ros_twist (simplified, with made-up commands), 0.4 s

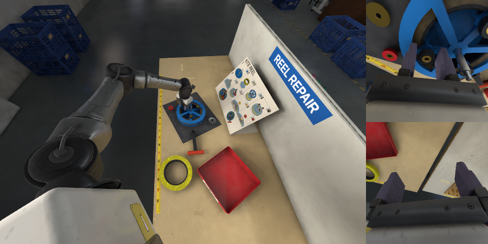R 400 -340 361, 0 0 -100, 0 -100 0, 94. L 519 452 68, 0 0 -100, 12 -99 0, 36. Head 52 60. Camera 200 53 741, 30 39 -87, 79 -61 0

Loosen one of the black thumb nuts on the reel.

right_twist: {linear: {x: 0.000, y: 0.000, z: 0.000}, angular: {x: 0.00, y: 0.00, z: 0.00}}
right_gripper: {position: 0.094}
left_twist: {linear: {x: -0.001, y: -0.001, z: 0.000}, angular: {x: 0.00, y: 0.00, z: -0.01}}
left_gripper: {position: 0.002}
head: {pan: 0.00, tilt: 0.00}
